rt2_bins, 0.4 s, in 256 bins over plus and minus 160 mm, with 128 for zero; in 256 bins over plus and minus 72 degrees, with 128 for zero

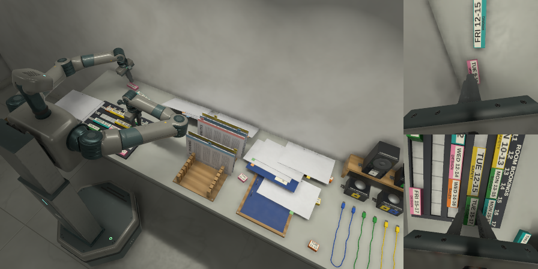R 458 -134 55, -1 0 -100, 100 0 -1, 35. L 798 180 65, 21 0 -98, -97 14 -21, 0. Base. Camera -354 -1024 1387, 56 29 -77, 48 -88 2

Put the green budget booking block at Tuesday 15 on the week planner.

0 127 125 126 128 128 128 205 128 128 128 128 128 128 255 128 128 128
